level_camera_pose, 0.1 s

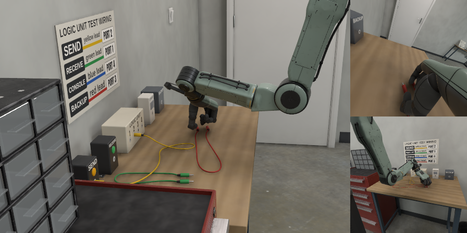R 69 563 1472, -12 99 10, 66 0 75, 15, tips 22 32 128, 23 80 130, 8 52 90, -13 48 80. Base. Camera 1438, -1 33 94, 100 4 0
R517641618488599510566500575015t500500500i500500500m500500500r500500500 B500500500

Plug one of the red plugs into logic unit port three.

R517644619488599510563500577015m500500499
